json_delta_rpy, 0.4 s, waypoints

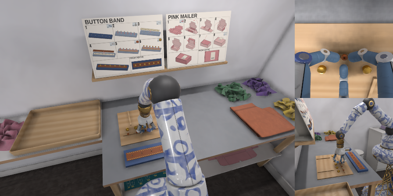R 545 5 23, -1 0 -100, 51 86 -1, 20, tips 0 -18 133, 16 9 133, -16 9 133. Base. Head -15 41. Camera 21 130 769, 73 -19 -66, -26 -97 0

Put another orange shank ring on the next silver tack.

{"arm": {"position": {"x": -0.5, "y": 0.4, "z": -6.1}, "rotation": {"roll": 0.0, "pitch": -0.1, "yaw": 0.0}, "index": {"index_x": 0.6, "index_y": 0.6, "index_z": -0.1}, "middle": {"middle_x": -0.1, "middle_y": 0.0, "middle_z": -0.1}}, "base": {"forward": 0.2, "left": 0.0, "turn_left": 0.0}}
